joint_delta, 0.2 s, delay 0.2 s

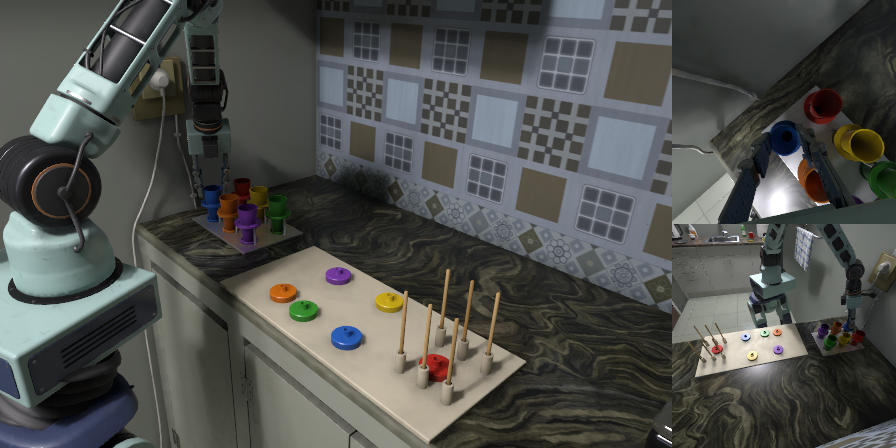R joints 16 40 40 105 -33 28 -2, 570 189 95, 25 23 -94, 68 -73 0, 43. Torso joints 390. Base. Camera -378 -642 560, 81 41 -42, 46 -89 2

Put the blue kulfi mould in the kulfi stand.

R499499499500500500501513 B500500500
